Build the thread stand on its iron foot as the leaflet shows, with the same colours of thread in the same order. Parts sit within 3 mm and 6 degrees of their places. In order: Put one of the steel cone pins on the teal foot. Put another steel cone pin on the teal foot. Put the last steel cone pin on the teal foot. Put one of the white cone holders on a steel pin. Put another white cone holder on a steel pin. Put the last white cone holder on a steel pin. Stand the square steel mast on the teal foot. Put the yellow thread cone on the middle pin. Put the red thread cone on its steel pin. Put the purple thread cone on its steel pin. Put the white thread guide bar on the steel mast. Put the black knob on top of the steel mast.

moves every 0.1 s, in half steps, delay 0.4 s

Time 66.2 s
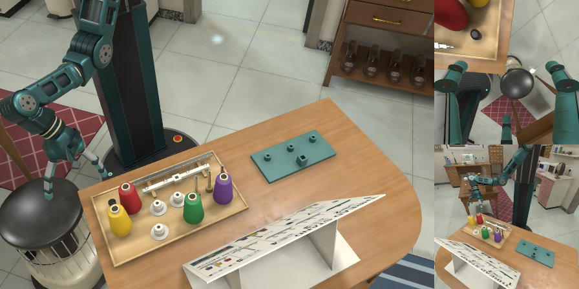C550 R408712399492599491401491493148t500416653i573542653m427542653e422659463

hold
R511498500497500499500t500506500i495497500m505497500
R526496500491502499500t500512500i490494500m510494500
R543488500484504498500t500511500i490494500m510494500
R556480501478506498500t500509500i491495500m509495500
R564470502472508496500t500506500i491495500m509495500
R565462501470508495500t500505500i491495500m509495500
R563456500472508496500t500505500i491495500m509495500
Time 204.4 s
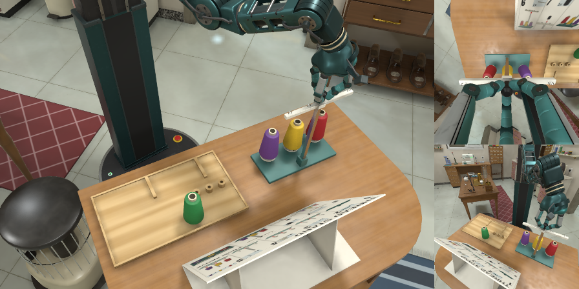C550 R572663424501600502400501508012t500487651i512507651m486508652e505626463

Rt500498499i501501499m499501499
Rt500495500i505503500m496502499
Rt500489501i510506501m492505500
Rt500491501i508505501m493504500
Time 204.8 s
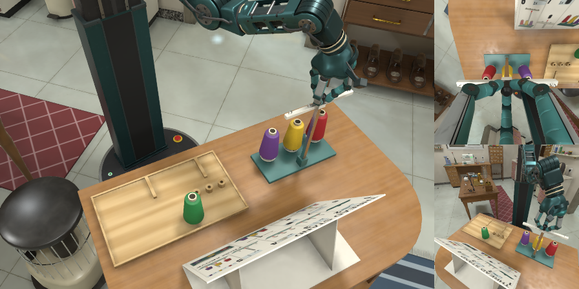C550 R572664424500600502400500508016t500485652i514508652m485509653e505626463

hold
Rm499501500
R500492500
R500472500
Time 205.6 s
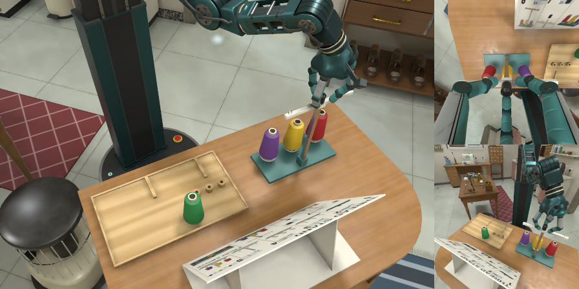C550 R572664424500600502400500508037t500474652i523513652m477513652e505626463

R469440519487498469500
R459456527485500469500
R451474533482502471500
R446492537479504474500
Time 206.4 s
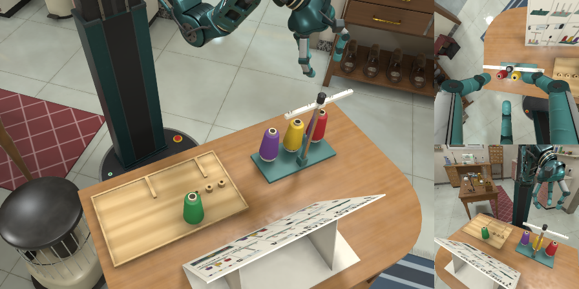C550 R564639430536592487407536502065t500459652i536521652m465520652e495643466

R473492520
R488496507
hold
hold
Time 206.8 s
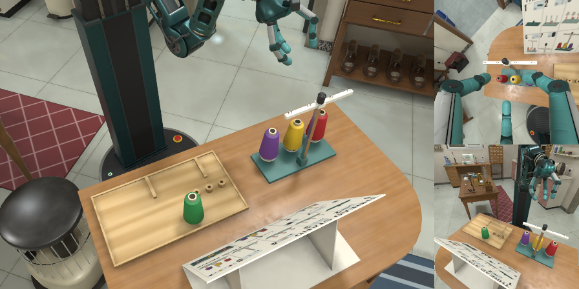C550 R551638438550581470414552498066t500459652i536521652m464521652e484658476

hold
hold
hold
hold
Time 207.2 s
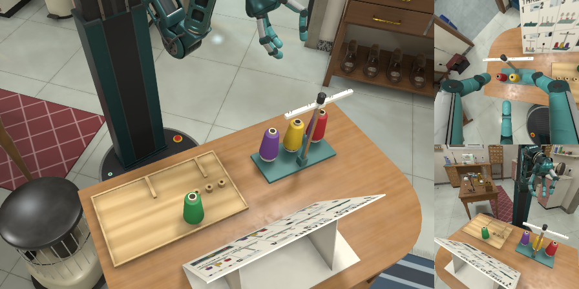C550 R548637441551580469415553498066t500459652i536521652m464521652e482660477

hold
hold
hold
hold
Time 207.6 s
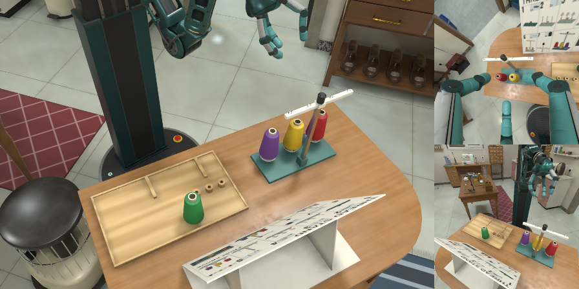C550 R547637441550580469415552498066t500459652i536521652m464521652e482659477

hold
hold
hold
hold
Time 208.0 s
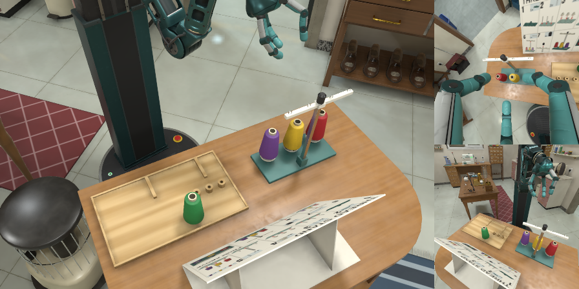C550 R548637441550581469415552498066t500459652i536521652m464521652e482659477

hold
hold
hold
hold
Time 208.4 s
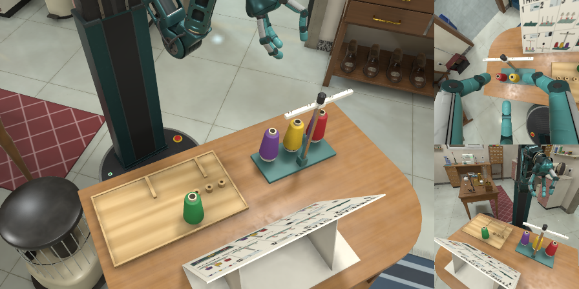C550 R548637441550581469415552498066t500459652i536521652m464521652e482659477

done
